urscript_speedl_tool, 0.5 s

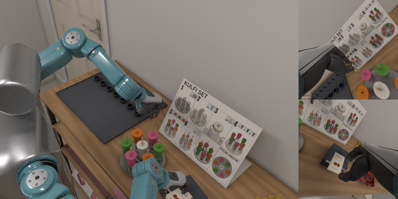R 91 932 544, 0 100 0, 95 0 32, 55, tips 15 12 124, 21 82 125, 4 82 126. L 25 849 847, 4 100 1, -82 4 -58, 0, tips 15 -38 125, 16 -56 126, 6 -44 71. Base. Camera 1083, 0 67 74, 100 -1 0

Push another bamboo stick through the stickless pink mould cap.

speedl(in_tool([0.000, 0.000, 0.000, 0.00, 0.00, 0.00]), a=5) # right
rq_move(107) # right
set_thumb([0.000, 0.000, 0.000]) # right
set_index([0.000, 0.000, 0.000]) # right
set_middle([0.000, 0.000, 0.000]) # right
speedl(in_tool([-0.001, 0.009, 0.131, 0.00, 0.00, 0.00]), a=5) # left
rq_move(255) # left
set_thumb([0.000, 0.000, 0.000]) # left
set_index([0.000, 0.000, 0.000]) # left
set_middle([0.000, 0.000, 0.000]) # left
set_base([0.000, 0.000, 0.000])
